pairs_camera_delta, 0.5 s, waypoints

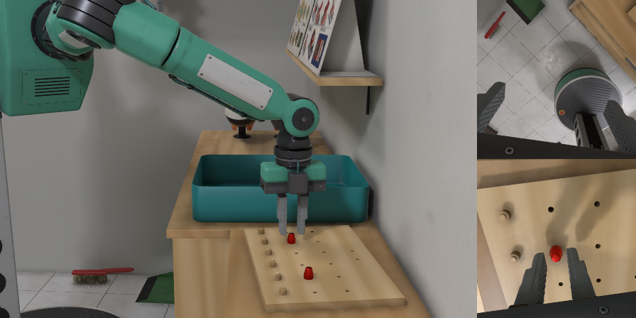R 98 125 1085, 0 97 25, 99 -4 15, 23. L -298 -518 2031, 0 97 24, 55 20 -81, 110. Base. Camera 431, 0 -97 -24

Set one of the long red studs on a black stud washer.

R: position x=-1 y=+16 z=+3 rotation rx=+0.1 ry=+0.1 rz=+0.1 | L: position x=+0 y=+0 z=+0 rotation rx=+0.0 ry=+0.0 rz=-0.1 | base forward=+0 left=+0 turn_left=+0.0
